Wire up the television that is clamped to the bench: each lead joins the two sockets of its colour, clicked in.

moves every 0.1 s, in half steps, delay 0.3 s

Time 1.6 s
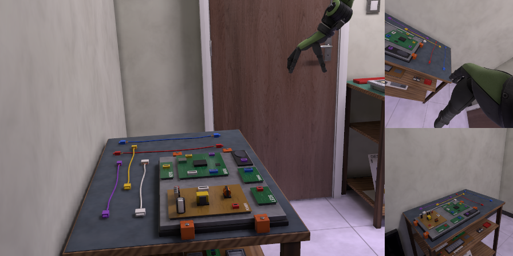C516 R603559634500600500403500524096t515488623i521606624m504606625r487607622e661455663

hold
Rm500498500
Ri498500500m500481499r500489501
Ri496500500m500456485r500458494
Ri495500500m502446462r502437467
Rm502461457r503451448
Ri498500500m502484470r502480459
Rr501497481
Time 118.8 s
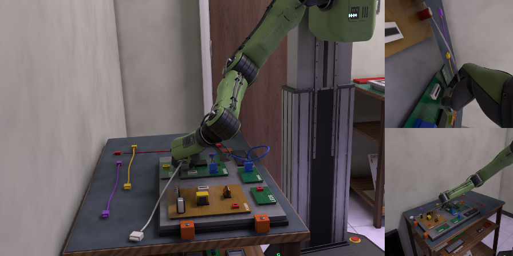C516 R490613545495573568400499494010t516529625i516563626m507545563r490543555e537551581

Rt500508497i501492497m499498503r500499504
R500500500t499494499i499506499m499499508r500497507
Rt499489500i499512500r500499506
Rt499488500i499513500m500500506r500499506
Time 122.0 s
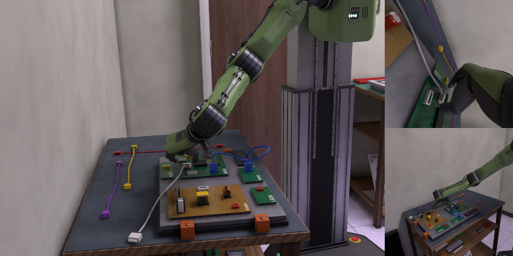C516 R490610545516574566403500524027t515518624i515576625m506544574r490540566e540545568

hold
R502502500
hold
hold
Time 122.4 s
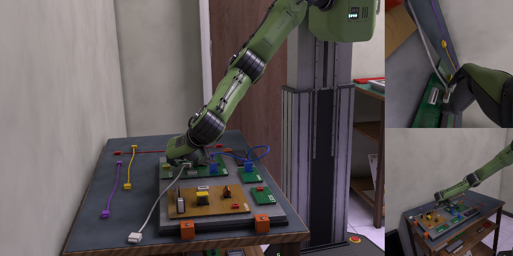C516 R490613547517573566403500524027t515518624i515576625m506544574r490540566e540546568

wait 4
R502500500
Rt501499501
hold
hold
hold
R500498502500500500500
hold
Rt501499500
R502500500500500500500
hold
Rt500500499
hold
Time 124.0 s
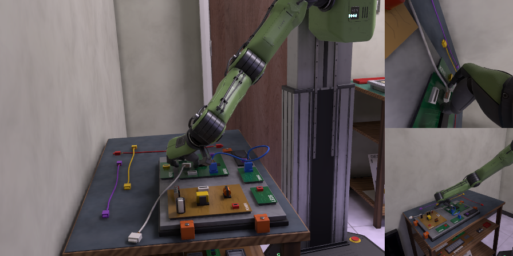C516 R491613547517573566403500524027t515517625i515576625m506544574r490540566e540546568

R500498500
hold
R500496502
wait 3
Rt500504500i500495500
hold
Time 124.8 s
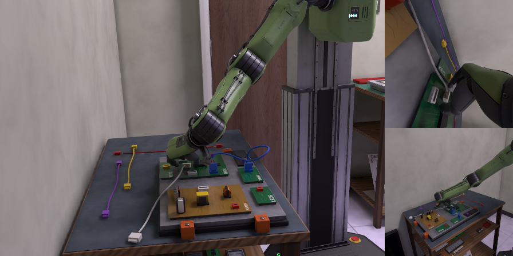C516 R491613547517573566403500524027t515517624i515576625m506544574r490540566e540546568

Rt500504500i500495500
Rt500503500i500495500
Rt500503500i500495500
Rt500503500i500495500
Rt500503500i500495500
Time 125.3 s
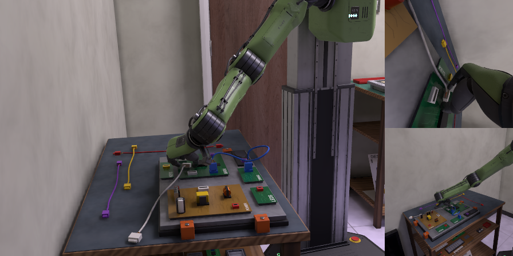C516 R490613547517573566403500524020t515522624i515570626m506544574r490540566e540546568

Rt500503500i500495500
Rt499503500i500494500
Rt499504500i500494500
Rt500504499i501495498
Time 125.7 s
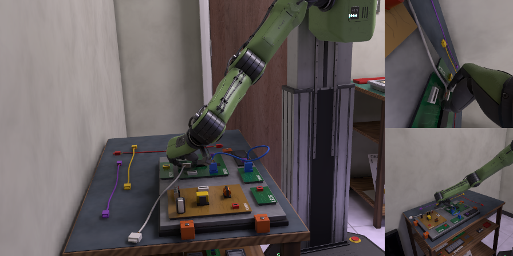C516 R490613547517573566403500524014t516525624i515564626m506544574r490540566e540546568

Rt501512497i502488495m500500497r500500498
Rt502519495i503482493r500500497
Rt502520494i503482493m500500497r500500497
Rt502520494i503482493m500500497r500500497
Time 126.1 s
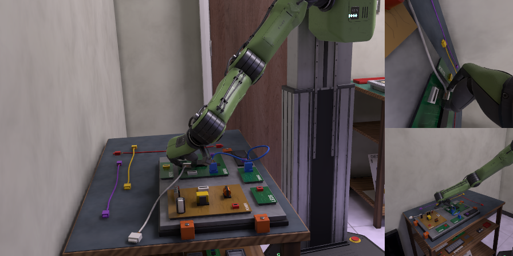C516 R490613547517573566403500524012t515526624i516561625m506544573r490540566e540546568

Rm500500497r500500497
Rm500500497r500500497
Rm500500497r500500497
hold
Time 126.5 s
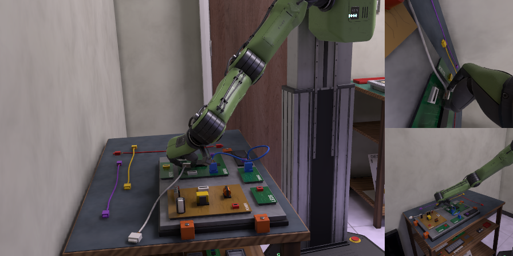C516 R490613547517573566403500524011t515527624i515561625m506544570r490540562e540546568

Rm500500497r500501497
hold
Rm500500497
Rm500501498r500501499
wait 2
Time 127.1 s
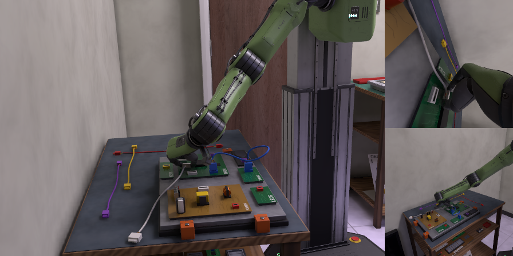C516 R490613547517573566403500524011t515527624i515561625m506544565r490541557e540546568

R500496500r500501500
R500484500e500482498
R500466500e500464498
R502450502e500452500
R504444502e498452502
R502442502e498452502
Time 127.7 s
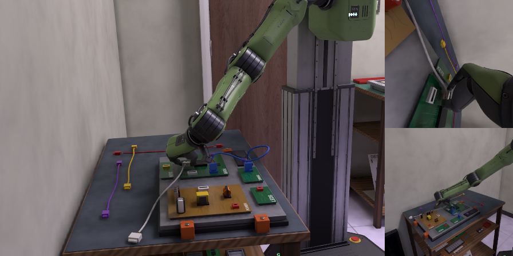C516 R490610547517573566403500524011t515527624i515561625m506545563r490543556e540545568

R500446502e498452500
R500452502e500454500
R502458502e502454498
R502468502e504460498
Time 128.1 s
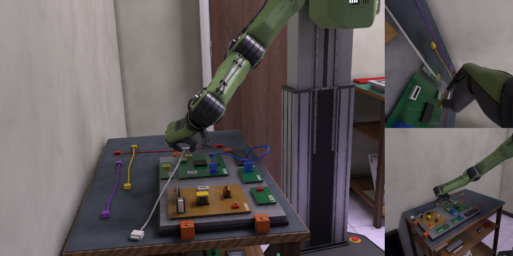C516 R490599547517573567403500524011t515527624i515561625m506545563r490543556e540535568

Rt503520494i503482494
hold
hold
hold
